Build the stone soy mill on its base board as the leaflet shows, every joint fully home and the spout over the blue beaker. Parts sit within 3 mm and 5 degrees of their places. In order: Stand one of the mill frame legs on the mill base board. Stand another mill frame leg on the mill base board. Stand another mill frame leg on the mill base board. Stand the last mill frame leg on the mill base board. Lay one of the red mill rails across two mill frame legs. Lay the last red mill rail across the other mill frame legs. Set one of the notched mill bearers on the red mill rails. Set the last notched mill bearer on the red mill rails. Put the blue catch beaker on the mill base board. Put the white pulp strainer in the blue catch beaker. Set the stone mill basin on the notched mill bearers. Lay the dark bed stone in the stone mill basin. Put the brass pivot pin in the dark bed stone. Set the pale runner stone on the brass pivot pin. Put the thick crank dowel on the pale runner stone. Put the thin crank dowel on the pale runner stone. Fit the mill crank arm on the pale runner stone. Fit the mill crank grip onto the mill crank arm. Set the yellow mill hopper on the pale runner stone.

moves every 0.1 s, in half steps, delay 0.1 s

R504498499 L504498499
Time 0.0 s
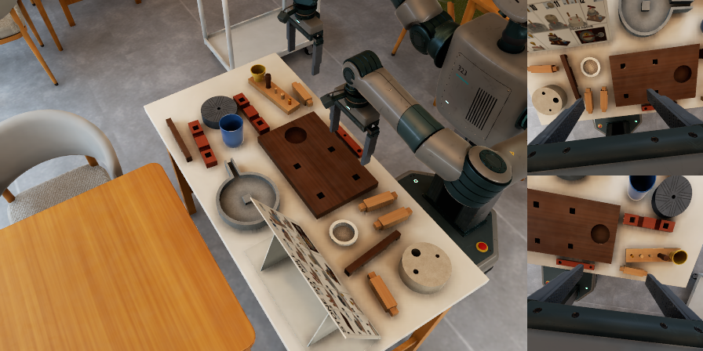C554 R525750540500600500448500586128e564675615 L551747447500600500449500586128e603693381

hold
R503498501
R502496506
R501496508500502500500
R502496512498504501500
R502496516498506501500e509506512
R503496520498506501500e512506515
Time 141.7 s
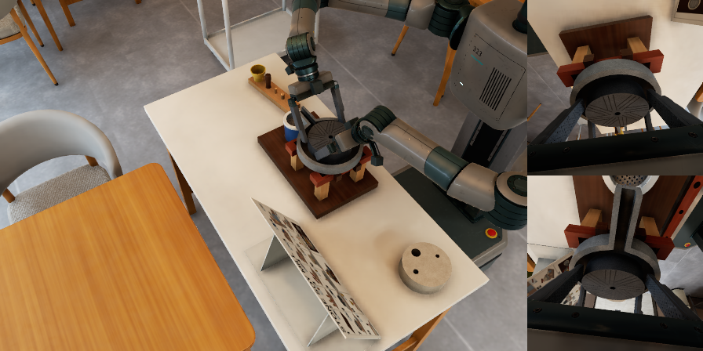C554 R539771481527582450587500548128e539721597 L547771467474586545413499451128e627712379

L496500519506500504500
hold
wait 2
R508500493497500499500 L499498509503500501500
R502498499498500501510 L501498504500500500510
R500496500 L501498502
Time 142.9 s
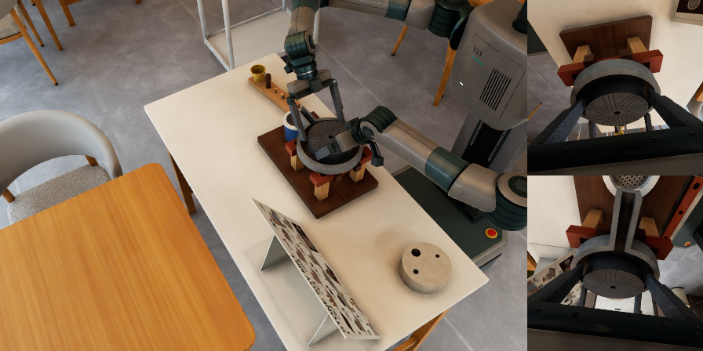C554 R538768483527582450587501548125e541720600 L547768465474585545413499451128e629710377

R467444592512496508500e521464543 L557428427487500494500
R460460625518494513470 L577436404480500488500e564440465
R454484653524492517500 L596452382473500485500e572438464
R453504668529490519466 L610468368467500481500e581444460
R453528674533488519500 L620482360464502478500e582452462
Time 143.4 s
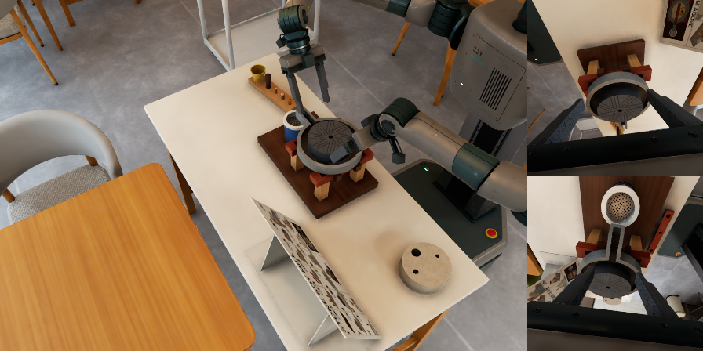C554 R530759504523588458586502551069e547714612 L560756448479591535413499451128e642699370

R454546672534488521486 L623492357463500476500e581462465
R457566667536488521500 L623502357463500476500e581468467
R459582661536488522500 L622506361464500478500
R463600649535488523500 L613510371467500481500
R467616633534490521500 L600510387472500483500
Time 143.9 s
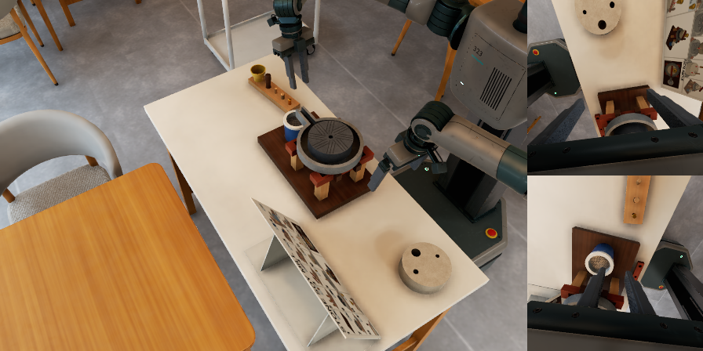C554 R521771537512597480581502559040e555717626 L583755421492599512413499451128e660693362

R474622604529490519500 L581510409480500486500
R479620574525492516500 L562508431485500489500
R488602547518494513500 L539506455
R495580526512496508500
R499550513508498505500
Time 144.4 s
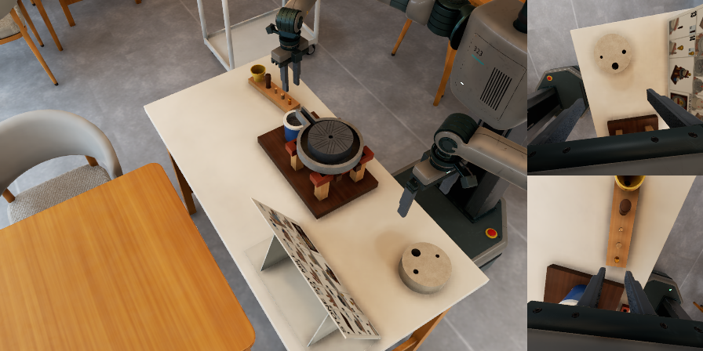C554 R516794555502600497577501563040e558724630 L597757406499600501413500451128e669694359

R501524504 L506500498
hold
hold
hold
hold
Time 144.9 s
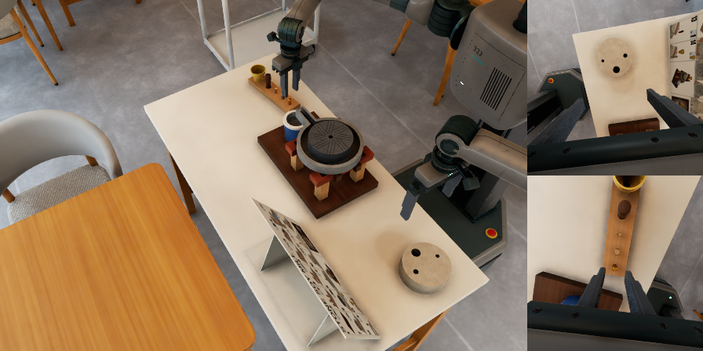C554 R516798556500600500577500564040e558725630 L597757405500600500413500451128e669694359

hold
L503498501
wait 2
R502516499 L504498500
R502536499
R501552497
R501558497
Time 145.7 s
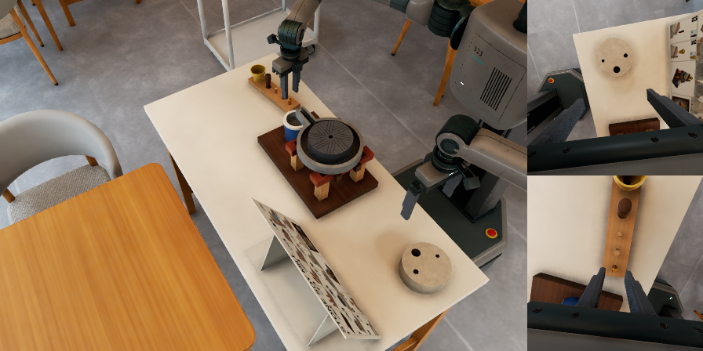C554 R516804556500600500577500564040e558726629 L597757405500600500413500451128e669694359

R501552497
R502540499e496508495
R502524499e497502497
R502510499e497498497 Le499494503
hold
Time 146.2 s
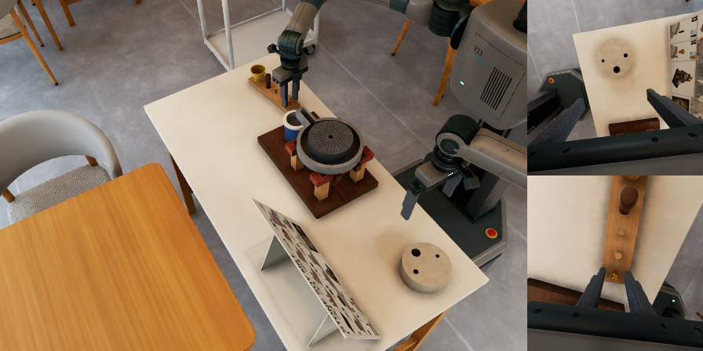C554 R516811556500600500577500564040e557728628 L597757405500600500413500451128e669694359

hold
hold
R502498499500500500460
hold
hold
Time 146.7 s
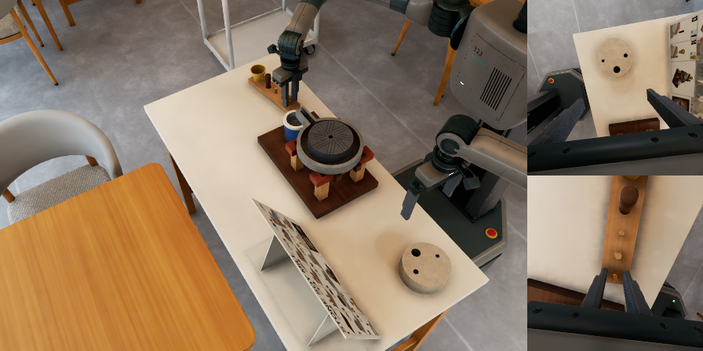C554 R515811556500600500577500564011e557727628 L597757405500600500413500451128e669693359

hold
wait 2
R503476501
R502454499
R503426497
R507404491500502500500
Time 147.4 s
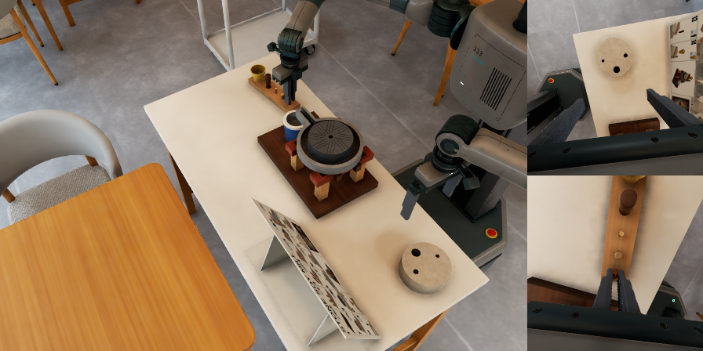C554 R515806556500600500577500564011e557726629 L597757405500600500413500451128e669693359

R512382474500504500500
R518368457500504500500
R525362432500506500500e468454455
R532364415500506500500e459444439
R537374396500508500500
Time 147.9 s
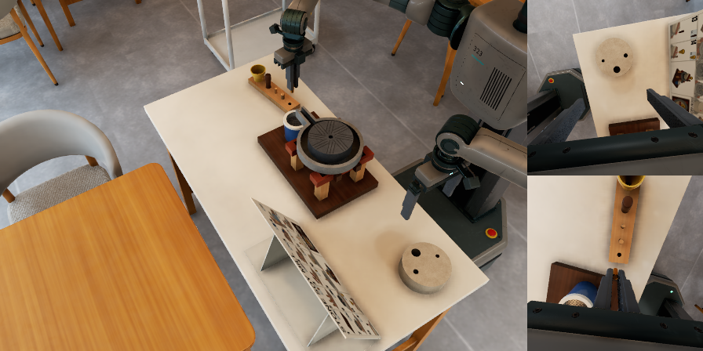C554 R518781546500600499579501561011e554719624 L597757405500600500413500451128e669693359

R543386383500508500500
R546398373500508500500
R549410365499508498500
R551422360499508498500
R553432353499508498500e455448365
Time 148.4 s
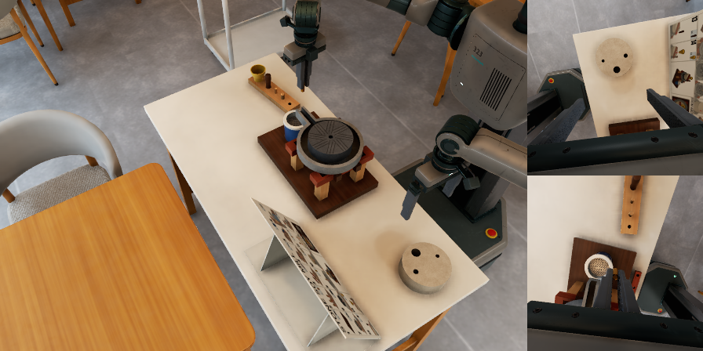C554 R527762522500600500582500557011e544708604 L597757405500600500413500451128e669693359

R554442351500508500500e462446356
R555452346500508500500e469450353
R555466346498508501500e476460348
R553478349498506501500e483470350
R550496361498506501500e489482365
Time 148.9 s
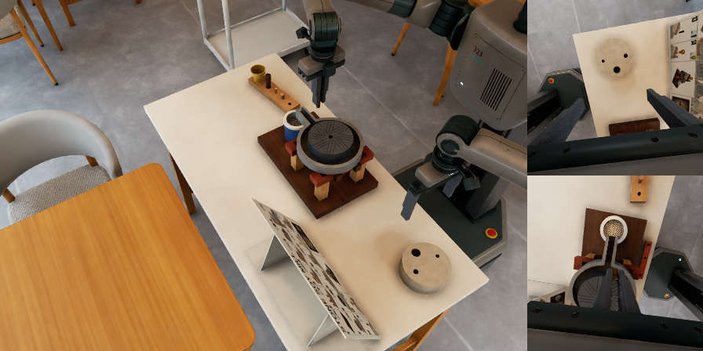C554 R537753492500600500585500552011e538698575 L597757405500600500413500451128e669693359

R544512380
R533528412498504501500
R522536445
R511530472
hold
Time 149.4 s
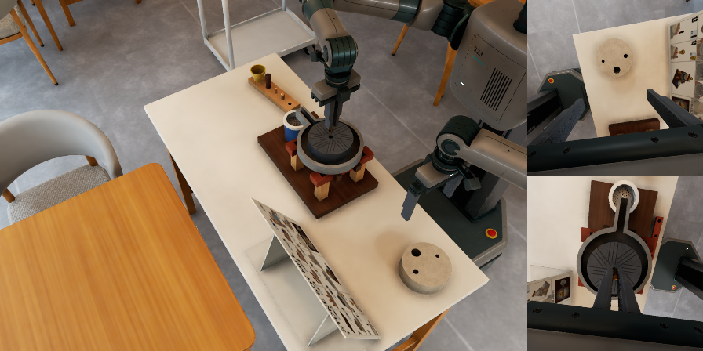C554 R543758474500600500587500550011e536699558 L598757405500600500413500451128e669693359

hold
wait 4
R501498504
R500500504
hold
hold
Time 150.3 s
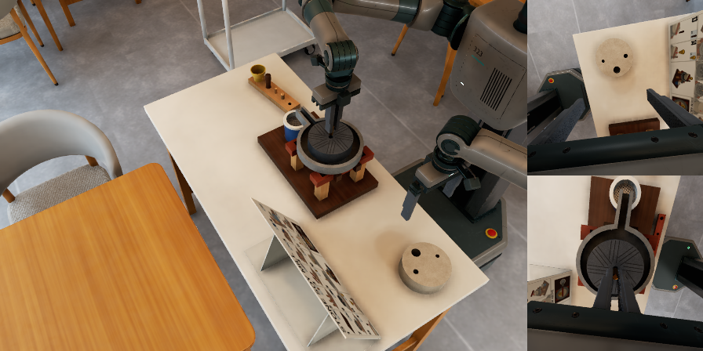C554 R543759474500600500587500550011e536699558 L598757405500600500413500451128e669693359

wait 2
R503500501
R503504501
R504508500
R503512501
R503512501
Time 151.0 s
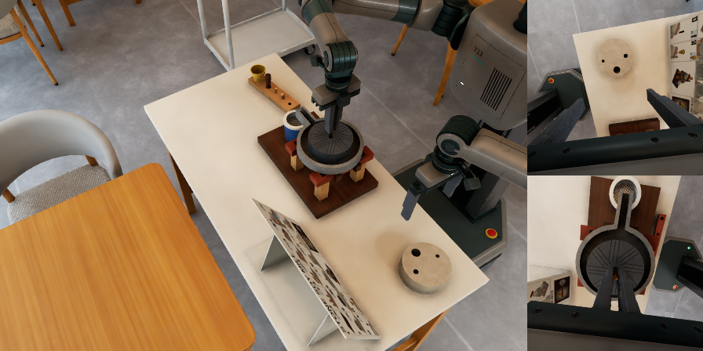C554 R543760474500600500587500550011e536700558 L597757405500600500413500451128e669693359

R503512501
R503512501
R501512502
R501512502
R501512504
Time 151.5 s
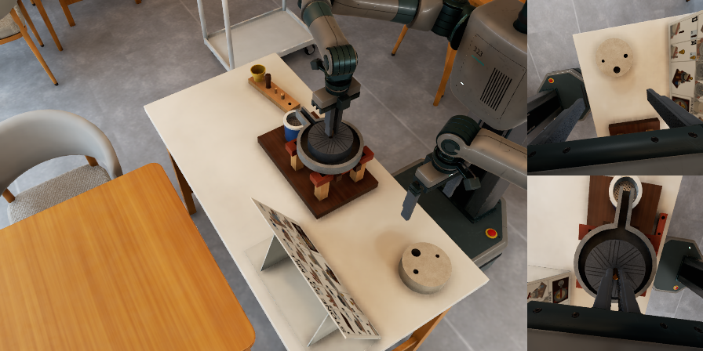C554 R543762474500600500587500550011e536702558 L597757405500600500413500451128e669693359

R501512504
R501512504
R501512502
R501514502
hold
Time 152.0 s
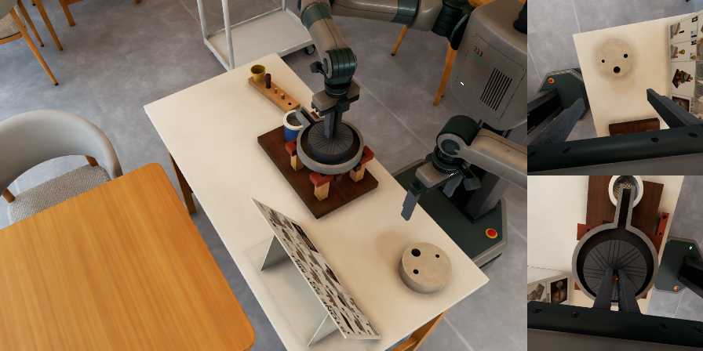C554 R543766474500600499587500550011e535703559 L598757405500600500413500451128e669693359

R501506502
hold
hold
R501500502500500500510 L507506474505506502500
R501498502500500500519 L513514444510512503500
L519530405519520505500
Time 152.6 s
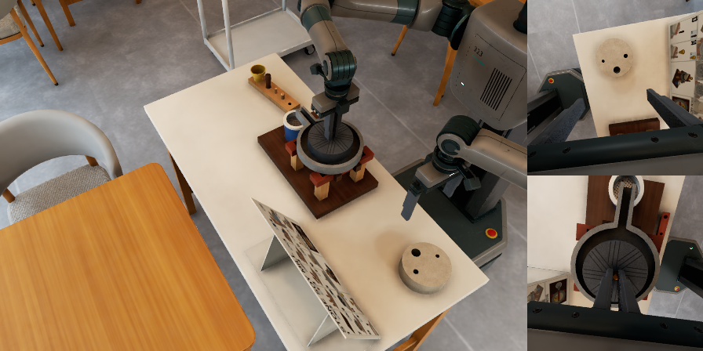C554 R543766474500600499587500550011e535704558 L598758403500600501412500453128e672695358

R501494502 L525546381526528507500
R501474502 L529566369533536509500
R506450498498500501504 L531586368538542511500e584588472
R529430476496504500500 L530610382539544513500
R557424448490510497518e513454456 L527626402539544513500
